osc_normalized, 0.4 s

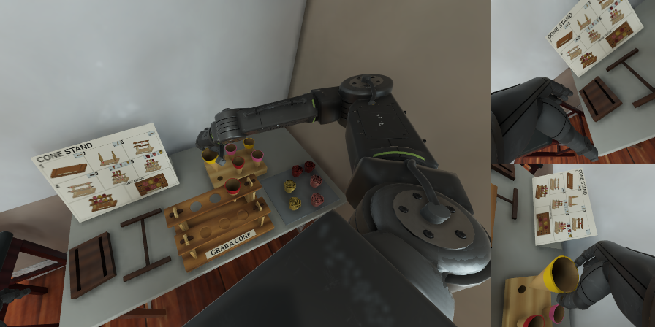R 531 -190 301, 19 -25 -95, 81 59 1, 27, tips 12 12 104, 13 67 105, 5 37 58, -8 35 51, -18 34 46. L 376 349 262, 0 0 -100, -100 0 0, 81, tips 13 10 103, 18 -89 104, 3 -89 105, -11 -90 102, -24 -88 86. Base. Head -34 52. Camera 115 -42 774, 51 -35 -78, -57 -82 0

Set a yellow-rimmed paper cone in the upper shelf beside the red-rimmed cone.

[-0.438, 0.257, -0.006, 0.000, 0.003, 0.317, 0.69, 0.000, 0.000, 0.000, 0.000, 0.000, 0.000, 0.000, 0.000, 0.000, 0.000, 0.000, 0.000, 0.000, 0.000, 0.000, -0.002, -0.001, 0.001, 0.000, 0.000, 0.000, -1.00, 0.000, 0.000, 0.000, 0.000, 0.000, 0.000, 0.000, 0.000, 0.000, 0.000, 0.000, 0.000, 0.000, 0.000, 0.000, 0.000, 0.000, 0.000, 0.000, 0.000]
